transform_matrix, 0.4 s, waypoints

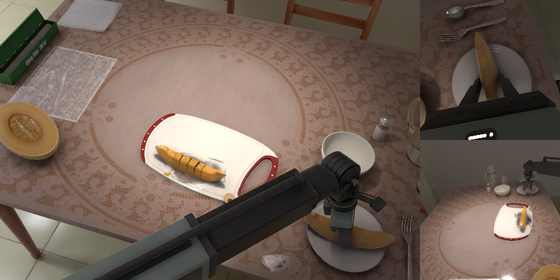R 53 -794 23, -23 -24 -94, -72 70 0, 49. Camera -211 -244 981, 56 -30 -78, -44 -90 3
matrix: -0.658 -0.717 -0.229 0.053 -0.677 0.697 -0.237 -0.794 0.330 -0.001 -0.944 0.023; gripper: 0.049

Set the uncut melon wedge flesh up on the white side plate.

matrix: -0.662 -0.712 -0.232 0.053 -0.671 0.702 -0.238 -0.794 0.333 -0.002 -0.943 0.021; gripper: 0.067
